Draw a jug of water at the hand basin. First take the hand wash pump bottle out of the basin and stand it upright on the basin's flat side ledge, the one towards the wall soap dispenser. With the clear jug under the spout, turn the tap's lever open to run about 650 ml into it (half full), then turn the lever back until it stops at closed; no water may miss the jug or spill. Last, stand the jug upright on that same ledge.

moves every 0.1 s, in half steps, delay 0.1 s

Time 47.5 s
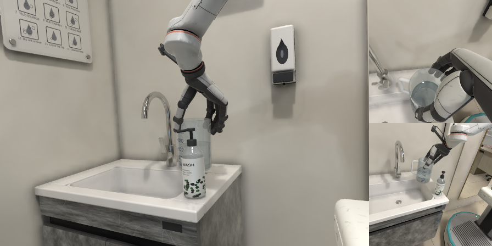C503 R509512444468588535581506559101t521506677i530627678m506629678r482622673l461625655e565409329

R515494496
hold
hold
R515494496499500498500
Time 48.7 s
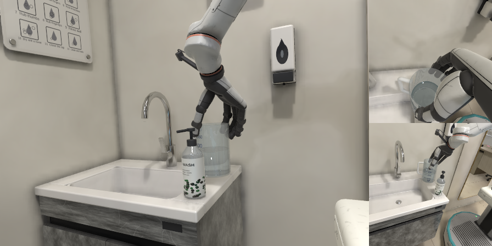C503 R522518443471591530581507558101t521506677i530627678m506629678r482622673l461625655e569408327

R502510499
R502504499
hold
hold
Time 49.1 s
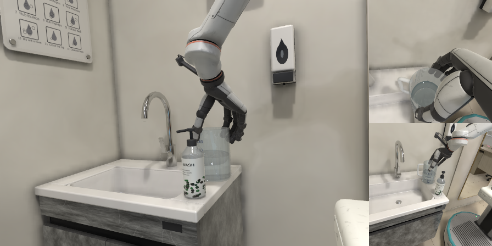C503 R522520443471591531581507558101t521506677i530627678m506629678r482622673l461625655e568408329

R500498497t501519500i499488500m500493499r501499500
Rt500506500i500496500m500498500
Rt500499500i500501500m500501500r500501500
Rt500499500i500501500m500501500r500502500l500502500
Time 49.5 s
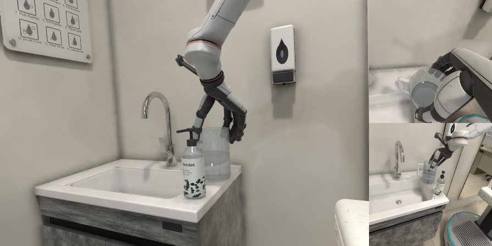C503 R522520443471591531581506558103t521505677i530628678m505629678r482622673l461625655e568408329

Rt501499500i500502500m500502500r500503500
Rt501499500i500503500m500503500r500503500l500502499
Rt501495500i500506500m500506500r500507500l500506498
Rt501489500i500509500m500510500r500515500l499514494
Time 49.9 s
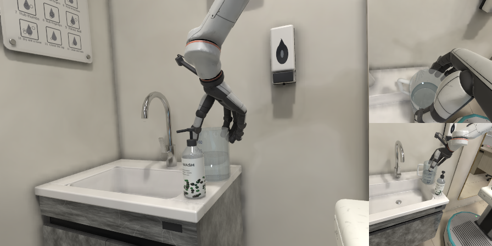C503 R522520443471591531581506558110t521501676i530631678m505632678r482625673l461627655e568408328

Rt501489500m500509500r500514500l499513495
Rt500494500i500507500r500511500
hold
Rt500501500
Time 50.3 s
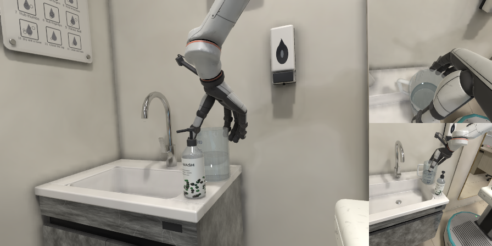C503 R522520443471591531581506558131t522490676i530642678m505642678r482642673l460642649e568408328

R502494499
R508476494
R516454488
R519434483
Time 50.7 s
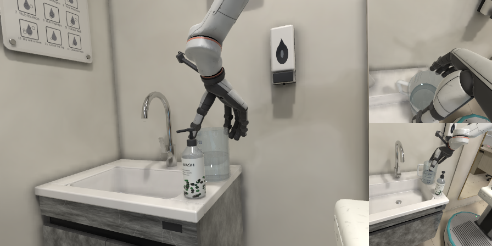C503 R523517442471591531581506558131t522491676i530643678m505642678r482643673l460642649e569408327

R519422483
R515424484
R510432487
R506446491497500500500
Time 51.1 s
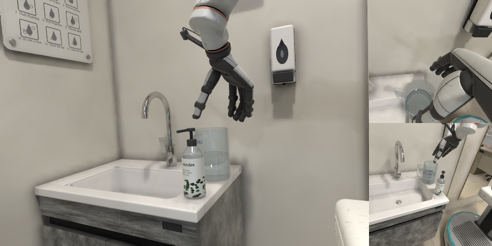C503 R527501438471591531581506558131t522490676i530643678m505642678r482643673l460642649e576406318

R504456492
R502474496
R500492497
hold
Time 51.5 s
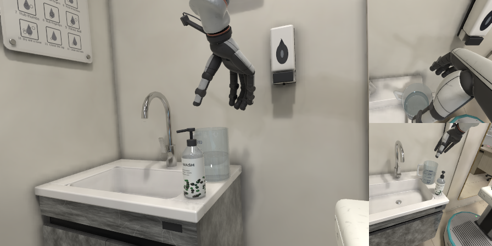C503 R528493437471591530581507558131t522490676i530643678m505642678r482643673l460642649e579406314

hold
hold
hold
hold
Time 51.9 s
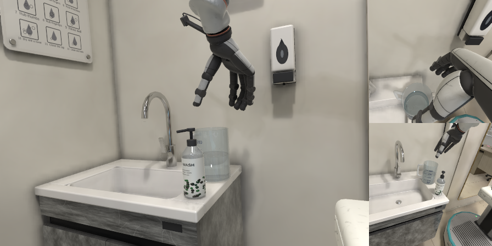C503 R528493437471591530581507558131t522490676i530643678m505642678r482643673l460642649e579406314

R500500500
hold
hold
hold
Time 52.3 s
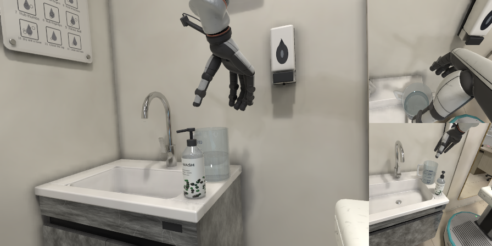C503 R528494437471591530581507558131t522490676i530643678m505642678r482643673l460642649e579406314

hold
hold
hold
hold
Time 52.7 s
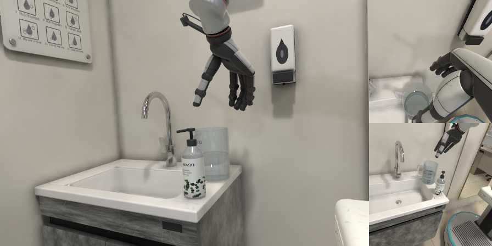C503 R528494437471591530581507558131t522490676i530643678m505642678r482643673l460642649e579406314

hold
hold
hold
hold
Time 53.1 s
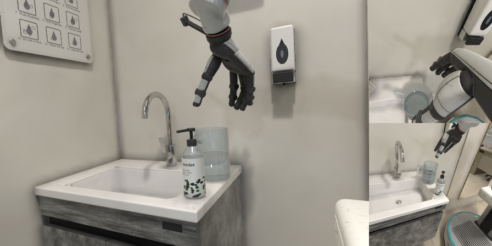C503 R528494437471591530581507558131t522490676i530643678m505642678r482643673l460642649e579406314

hold
hold
hold
hold
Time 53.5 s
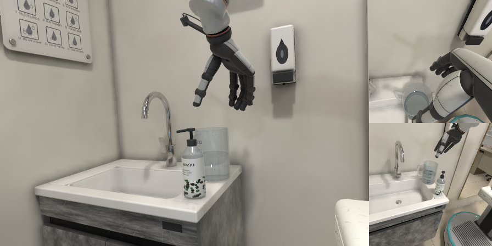C503 R528494437471591530581507558131t522490676i530643678m505642678r482643673l460642649e579406314

done
